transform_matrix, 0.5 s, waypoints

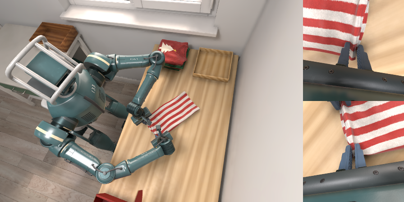R 454 29 17, -47 30 -83, 53 85 0, 8. L 351 85 15, 16 6 -99, -53 -84 -13, 18. Base. Camera 661 -157 1045, -30 33 -89, 90 42 -14
right matrix: -0.706 0.527 -0.473 0.454 0.436 0.850 0.296 0.029 0.558 0.003 -0.830 0.017; gripper: 0.008
left matrix: 0.833 -0.529 0.160 0.351 -0.543 -0.838 0.056 0.085 0.105 -0.133 -0.986 0.015; gripper: 0.018
base: 0.000 0.000 0.000

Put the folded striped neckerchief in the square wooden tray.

right matrix: -0.706 0.528 -0.473 0.454 0.439 0.850 0.293 0.029 0.556 -0.001 -0.831 0.014; gripper: 0.006
left matrix: 0.837 -0.523 0.162 0.357 -0.538 -0.840 0.073 0.093 0.098 -0.149 -0.984 0.012; gripper: 0.004
